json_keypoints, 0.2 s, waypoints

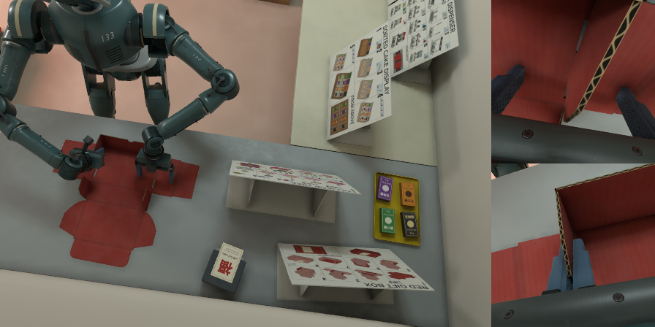R 400 -21 27, -63 13 -76, 20 98 1, 3. L 499 195 17, 35 -7 -93, 20 98 0, 110. Base. Camera 927 428 1313, -35 8 -93, 2 100 8
{"right": {"points": [475.3, -37.5, 118.9, 397.4, -32.7, 27.0, 402.0, -10.2, 27.1]}, "left": {"points": [457.3, 203.5, 129.5, 512.3, 258.3, 17.4, 486.0, 131.4, 17.4]}, "base": [0.0, 0.0, 0.000]}

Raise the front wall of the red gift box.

{"right": {"points": [476.4, -36.8, 113.7, 399.2, -33.8, 21.0, 404.2, -9.2, 21.1]}, "left": {"points": [441.2, 208.5, 112.9, 510.4, 260.5, 7.4, 484.0, 133.4, 7.4]}, "base": [0.3, -0.4, 0.000]}
